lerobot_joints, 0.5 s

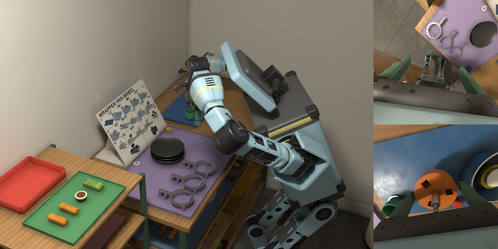R joints 102 86 -84 60 93 -84 0, 372 -743 903, 0 1 -100, -45 -89 -1, 99. L joints 147 19 -76 84 -60 115 -104, 425 76 1266, 0 0 -100, 0 -100 0, 110. Torso joints 420. Base. Camera 573 1596 2193, -6 -84 -54, -100 7 0
{"right_j1.pos": 102.3, "right_j2.pos": 86.0, "right_j3.pos": -84.0, "right_j4.pos": 59.8, "right_j5.pos": 93.0, "right_j6.pos": -83.8, "right_j7.pos": 0.3, "right_grip.pos": 90, "left_j1.pos": 146.9, "left_j2.pos": 19.0, "left_j3.pos": -75.6, "left_j4.pos": 83.8, "left_j5.pos": -60.2, "left_j6.pos": 115.2, "left_j7.pos": -104.4, "left_grip.pos": 100, "t1.pos": 419.9, "forward.pos": 0.0, "left.pos": 0.0, "turn_left.pos": 0.0}

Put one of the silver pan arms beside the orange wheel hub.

{"right_j1.pos": 108.1, "right_j2.pos": 87.3, "right_j3.pos": -77.0, "right_j4.pos": 64.6, "right_j5.pos": 87.5, "right_j6.pos": -95.4, "right_j7.pos": 0.3, "right_grip.pos": 90, "left_j1.pos": 146.9, "left_j2.pos": 19.0, "left_j3.pos": -75.6, "left_j4.pos": 83.8, "left_j5.pos": -60.2, "left_j6.pos": 115.2, "left_j7.pos": -104.4, "left_grip.pos": 100, "t1.pos": 419.9, "forward.pos": -0.1, "left.pos": -0.1, "turn_left.pos": 0.0}
